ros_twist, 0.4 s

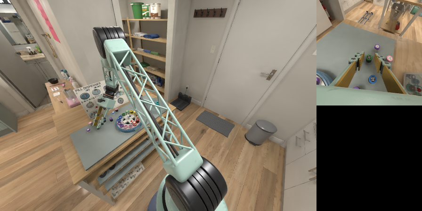R 818 105 58, -19 69 -70, 96 27 0, 42. Base. Camera 41 150 746, 55 -54 -64, -70 -71 0

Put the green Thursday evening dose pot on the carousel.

twist: {linear: {x: -0.003, y: 0.006, z: 0.030}, angular: {x: -0.99, y: -0.28, z: 0.00}}
gripper: {position: 0.042}
cmd_vel: {linear: {x: 0.000, y: 0.000}, angular: {z: 0.000}}
